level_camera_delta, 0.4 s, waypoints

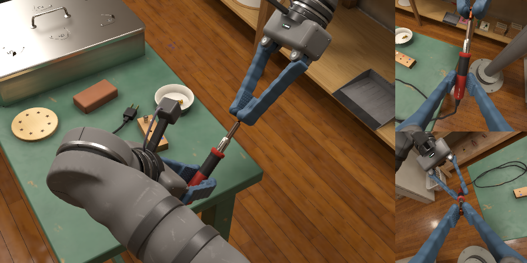R 92 542 546, -52 67 -53, -44 32 84, 6. L 25 626 478, 51 71 49, 69 0 -72, 19. Camera 1627, 3 73 68, 100 -4 0

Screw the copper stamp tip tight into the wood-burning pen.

R501500500438582437494 L500500500500500500482
